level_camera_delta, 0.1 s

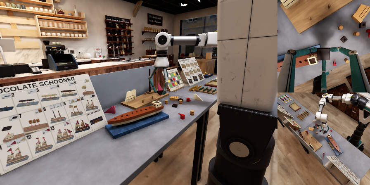R 127 250 808, 0 100 1, 97 1 -22, 50, tips 0 -33 199, 27 16 199, -26 16 199. Base. Camera 386, -1 30 95, 100 3 0

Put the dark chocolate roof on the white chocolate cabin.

R474487455499480499485t500510498i487490496m512494497 B500500500
